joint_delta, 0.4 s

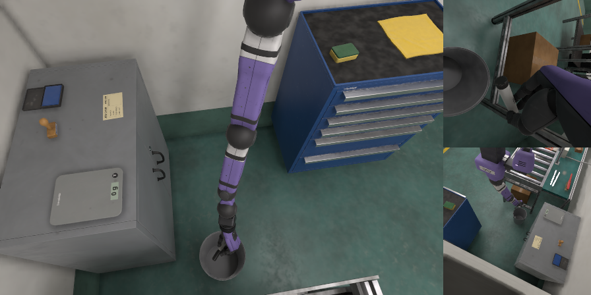R joints -61 14 23 -13 -5 -85, 158 366 529, 57 19 -80, -67 67 -31, 11, tips 15 33 122, 21 60 122, 4 59 123, -12 53 119, -28 55 107. Torso joints 329. Camera 194 557 1762, -7 -48 -87, -99 15 0

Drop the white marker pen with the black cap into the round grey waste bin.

R500475556499469507489t501508498i500494499m500498500r500500500l500500500 T457
